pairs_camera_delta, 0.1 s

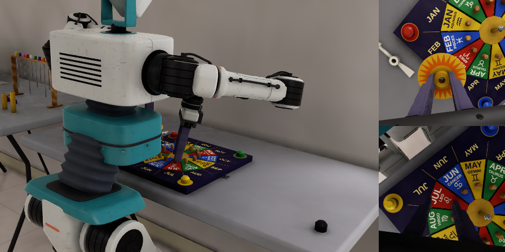R -39 93 1429, -25 93 27, -8 -30 95, 45. L -152 -14 1635, -4 95 30, 24 30 -93, 31. Base. Camera 573, 4 -96 -29

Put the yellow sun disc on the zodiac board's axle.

R: position x=+48 y=+10 z=-24 rotation rx=-0.3 ry=-0.6 rz=-1.5 | L: position x=+36 y=+12 z=-36 rotation rx=-0.3 ry=+0.1 rz=-0.3 grip=-10 | base forward=+0 left=+0 turn_left=+0.0
